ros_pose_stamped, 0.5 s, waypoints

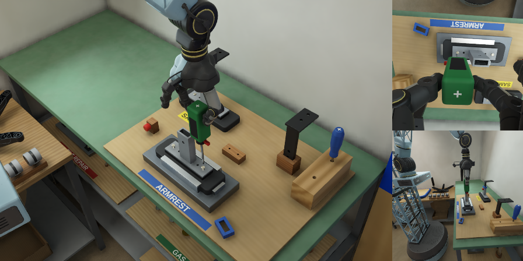R 635 -82 1126, -1 1 -100, -15 99 1, 35, tips 0 -31 175, 30 94 176, 0 28 178, -30 94 176. Camera 186 -782 1872, 38 61 -70, 81 -58 -6
pose: {position: {x: 0.6345, y: -0.0824, z: 1.1264}, orientation: {x: 0.077, y: -0.997, z: -0.003, w: 0.004}}
gripper: {position: 0.0353}
thumb: {thumb_x: 0.0000, thumb_y: -0.0309, thumb_z: 0.1755}
index: {index_x: 0.0303, index_y: 0.0943, index_z: 0.1763}
middle: {middle_x: 0.0000, middle_y: 0.0277, middle_z: 0.1776}
ring: {ring_x: -0.0303, ring_y: 0.0943, ring_z: 0.1763}

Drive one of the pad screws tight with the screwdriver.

pose: {position: {x: 0.6357, y: -0.0817, z: 1.1226}, orientation: {x: 0.077, y: -0.997, z: -0.004, w: 0.005}}
gripper: {position: 0.0207}
thumb: {thumb_x: 0.0000, thumb_y: -0.0066, thumb_z: 0.1667}
index: {index_x: 0.0303, index_y: 0.0942, index_z: 0.1763}
middle: {middle_x: 0.0000, middle_y: -0.0083, middle_z: 0.1626}
ring: {ring_x: -0.0303, ring_y: 0.0942, ring_z: 0.1763}
